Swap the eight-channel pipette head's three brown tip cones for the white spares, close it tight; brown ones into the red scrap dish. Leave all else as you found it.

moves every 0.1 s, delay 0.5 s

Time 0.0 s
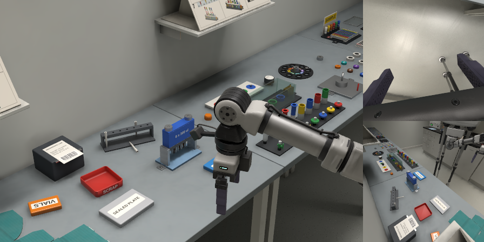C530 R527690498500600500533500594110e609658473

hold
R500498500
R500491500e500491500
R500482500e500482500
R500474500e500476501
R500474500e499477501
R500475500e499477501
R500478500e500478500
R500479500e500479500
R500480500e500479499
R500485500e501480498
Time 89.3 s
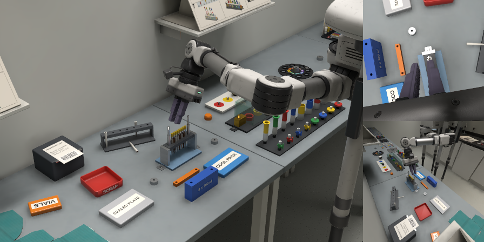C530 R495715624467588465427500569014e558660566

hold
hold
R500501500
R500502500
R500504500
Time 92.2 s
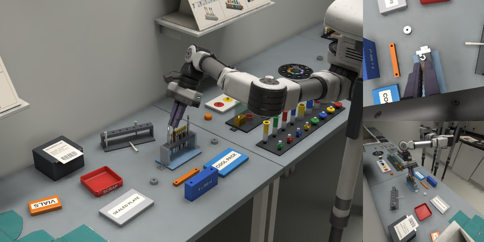C530 R494719626466587464427500569006e556662568

R500487500e501490502
R498475500e502484503
R495466500e502482504
R486463499501499500500e500485506
R476465497504497502500e499489506
R466474491510493504500e500500500
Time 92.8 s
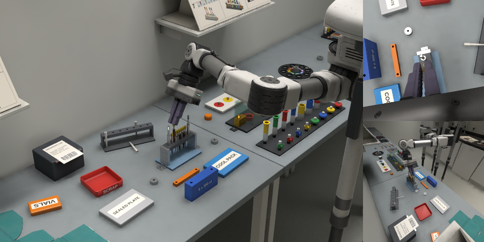C530 R494717626465587464427500569006e557661568

R459484483516489507500e502510493
R458496473523483508500e508520483
R462505466528479509500
R469513459531478508500
R474518456532478506500e521542471
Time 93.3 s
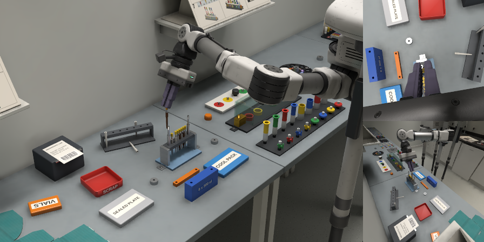C530 R487700625465588466425496566006e557654570

R479522453532477504500e521544475
R481524453532477502500e520542480
R482527455533478500500e516544487
R483529458533479498500e513541493
R485536463533479496500
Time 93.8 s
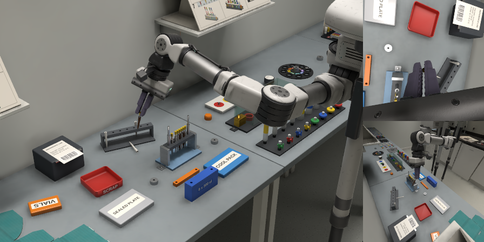C530 R468701610461592495412464530006e561665562

R487541469532480494500
R489545474531482493500
R491545478528485492500
R494542484521489494500e497524511
R496536490513493496500e497515508
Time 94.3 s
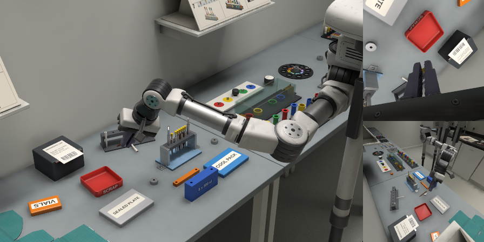C530 R459715587456584531411464471006e570687553

R498525496506496498500
R499516499
R500507500
hold
hold
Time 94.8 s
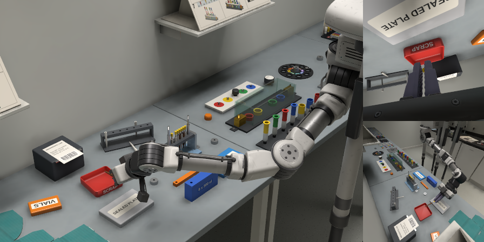C530 R454737576454569556421497438006e570705558

R498501503
R496502507499500499500
R492504511
R491505513499500499500
R491506514
R492506511499500500500
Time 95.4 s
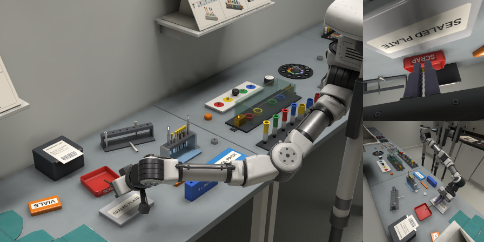C530 R454743575453568557423500437006e569708559

R495506507499500500500
R498505503
R500504500
R501502499
R501501498
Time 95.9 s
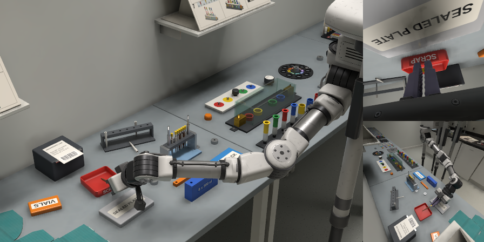C530 R450745580455569556423500437006e566708562

R502500498
R502500498
R501500498
R501499498
hold
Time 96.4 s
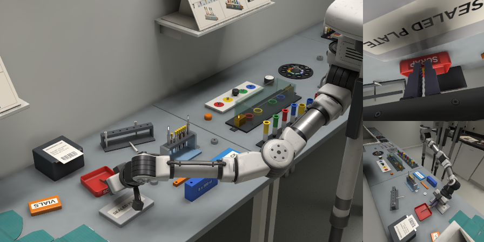C530 R449747582455570555423500437006e565708564

R501499499
R501500499
R501500498
hold
R501499499
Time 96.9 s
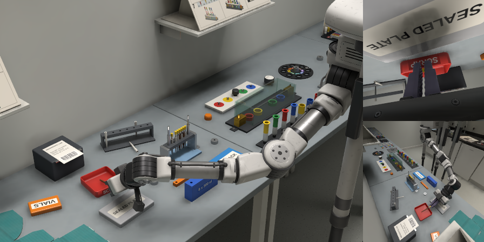C530 R450747581454570555423500437006e565708563

R501499499
R501499498
R501500499
R501500499
R501500499
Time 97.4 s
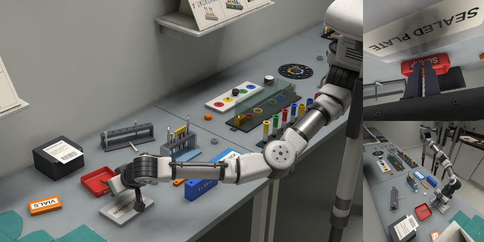C530 R450747580454570555423500437006e566708563

R501499498
hold
R501499499
R502500499
R502500498
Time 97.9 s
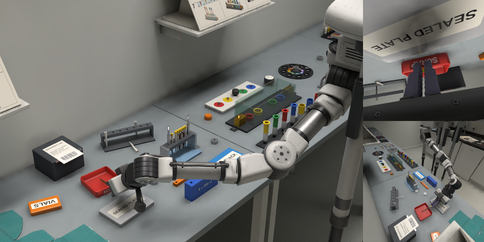C530 R451746580454570555423500437006e566709562

R501500498
R501499497
R502499497
R502499497
R502500498
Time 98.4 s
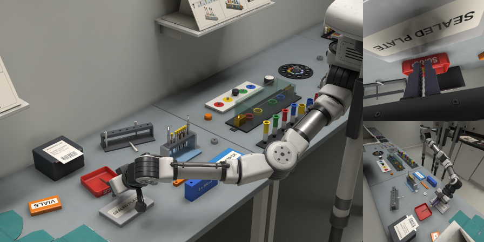C530 R451746579454570555423500437006e567709562

R502500498
R502499497
R503498496
R504498496
R504499496
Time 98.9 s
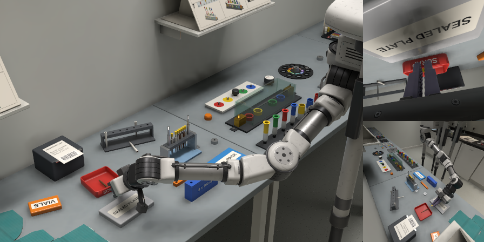C530 R452746578454570555423500437006e568709561

R503499497
hold
R501500499
R500500499e500496498
hold
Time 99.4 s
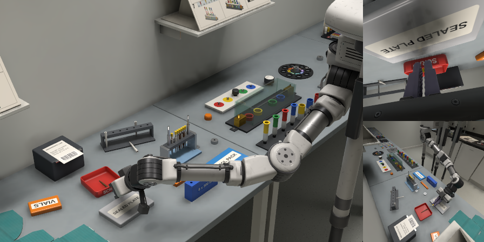C530 R453745576454570555423500437006e569709560

hold
R500496501499501500500
R500490503498502501500
R501479508493504503500
R501470513487507506500
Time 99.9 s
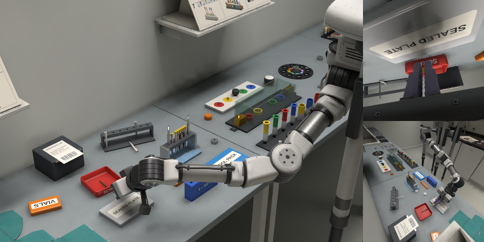C530 R454745575455570555423500437006e570709559

R501461520481512509500
R501457525477516510500e499474492
R502461531475518509500e497470494
R502468536474518509500e492471498
R502481543475519508500e490477503
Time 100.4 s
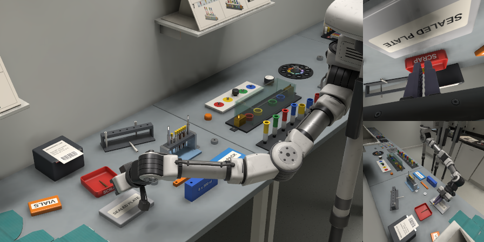C530 R454741577455571554421496439006e570707558

R503490548475519507500e486477507
R503497552475519505500
R503498554474520504500
R503500555474520503500
R504500555474520502500e473475528
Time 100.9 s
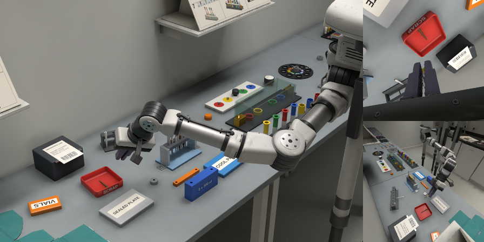C530 R455722590454582535412463470006e569694555

R504500555474520501500e472474533
R504499555474520500500e471474540
R504500555475520498500e471477546
R503501554475520497500e473478551
R503501553476520496500
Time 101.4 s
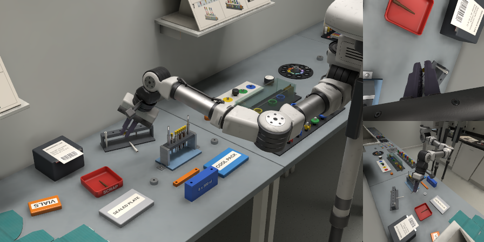C530 R457719616454588512415453521006e559683562

R504504550477518495500
R503508540482514496500
R502512528487510497500
R501514513
R501511505498502499500
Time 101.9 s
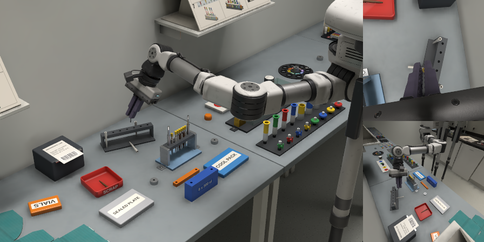C530 R459719644455589488431474567006e545671583

R500507501
hold
hold
hold
R500501499
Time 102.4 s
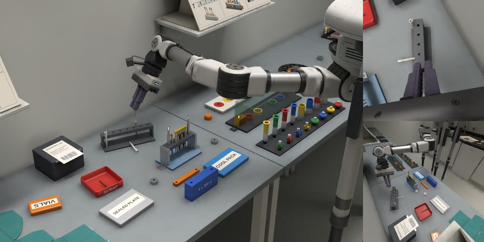C530 R460724662456586473448500585006e538669604

R500502499500500501500
R500503498
R500503498500500501500
R500503499
R500504500
R500504501
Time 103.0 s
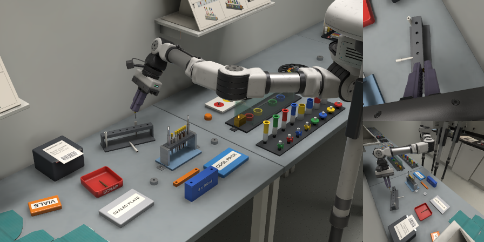C530 R460726662456586473448500585006e538670604

R500503501
R500503500
R500503500
R500504500
R500503500
